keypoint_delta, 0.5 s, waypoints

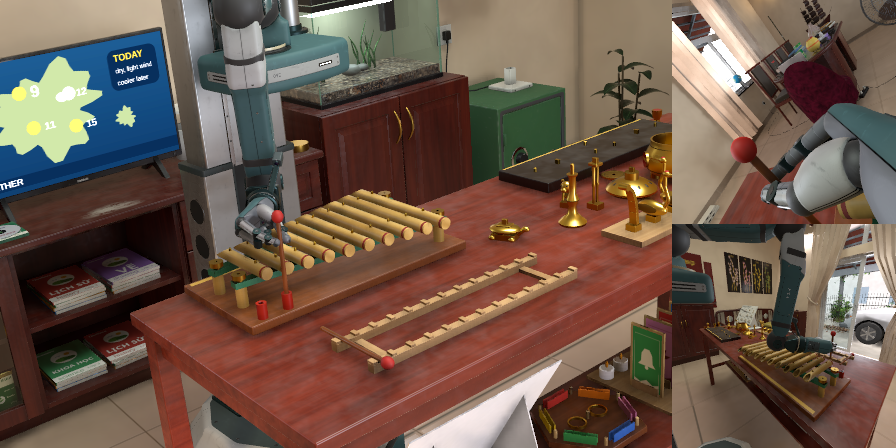R -163 616 1558, 61 20 -77, -79 4 -62, 0, tips 15 35 125, 16 57 126, 6 44 65. Base. Camera 1551, -4 36 93, 100 10 0

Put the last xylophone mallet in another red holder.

R500500500510499508489500492t501490499i499509499m500500507 B500500500
